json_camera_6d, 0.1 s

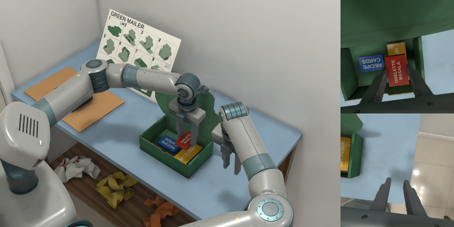R 204 177 1397, 9 66 74, 78 42 -47, 32. L 61 96 1577, 2 72 70, 78 43 -46, 49. Base. Camera 1237, 0 -74 -67
{"right": {"position": [0.204, 0.177, 1.397], "rotation": [0.622, -0.621, 0.477, 0.778, 0.421, -0.467], "gripper": 0.032}, "left": {"position": [0.061, 0.096, 1.577], "rotation": [0.627, -0.550, 0.551, 0.779, 0.426, -0.461], "gripper": 0.049}, "base": [0.000, 0.000, 0.000]}

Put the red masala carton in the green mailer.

{"right": {"position": [0.204, 0.177, 1.397], "rotation": [0.622, -0.621, 0.477, 0.778, 0.421, -0.467], "gripper": 0.032}, "left": {"position": [0.061, 0.118, 1.597], "rotation": [0.627, -0.550, 0.552, 0.779, 0.426, -0.460], "gripper": 0.047}, "base": [0.000, 0.000, 0.000]}
